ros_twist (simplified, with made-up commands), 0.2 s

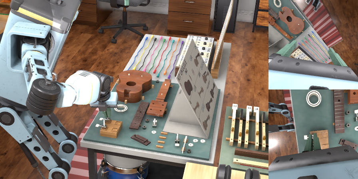R 334 -244 877, 11 33 -94, 99 -9 8, 4. L 366 282 1210, 0 0 -100, -42 91 0, 110. Base. Camera 494 -1782 1878, -3 87 -49, 100 4 1

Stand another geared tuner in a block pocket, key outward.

right_twist: {linear: {x: 0.000, y: 0.001, z: -0.006}, angular: {x: 0.28, y: 0.20, z: 0.00}}
right_gripper: {position: 0.000}
left_twist: {linear: {x: 0.000, y: 0.000, z: 0.000}, angular: {x: 0.00, y: 0.00, z: 0.00}}
left_gripper: {position: 0.110}
cmd_vel: {linear: {x: 0.000, y: 0.000}, angular: {z: 0.00}}
